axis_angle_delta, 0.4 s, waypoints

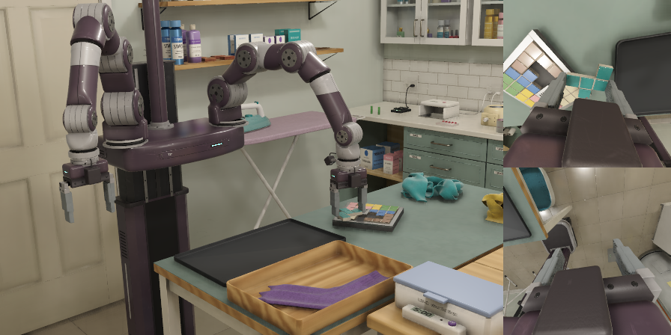R 323 -433 196, 0 0 -100, 0 -100 0, 94. L 499 282 69, 1 0 -100, -33 -94 0, 76. Base. Camera 1657 -1014 656, -75 61 -25, 64 77 -4

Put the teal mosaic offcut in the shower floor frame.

right position: 0.0 0.0 0.0; rotation: -0.79 -0.61 -0.01 0.1
left position: 0.4 7.0 -0.4; rotation: 0.02 0.01 -1.00 33.8; gripper: 6.6
base: 0.0 0.0 0.0
